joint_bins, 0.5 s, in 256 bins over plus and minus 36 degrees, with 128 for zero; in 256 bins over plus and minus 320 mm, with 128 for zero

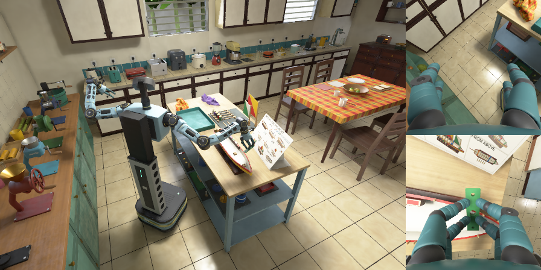R joints -37 63 71 78 -131 97 -105, 234 -770 197, 8 -33 -94, -49 -84 25, 8, tips 19 -13 130, 19 12 130, -19 11 130, -19 -13 130. L joints 100 132 -57 104 -75 93 -111, 231 612 396, 62 11 -78, 8 -99 -7, 112, tips 19 66 131, 19 -66 131, -19 -66 131, -19 66 131. Torso joints 703. Base. Camera -1059 -1025 1202, 73 37 -57, 43 -90 -2

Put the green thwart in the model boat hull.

128 131 133 110 132 138 126 0 128 128 128 128 128 128 128 128 128 128 128 128 128 128 128 128 128 128 128 255 128 128 128 128 128 128 128 128 128 128 128 128 128 128 128 128
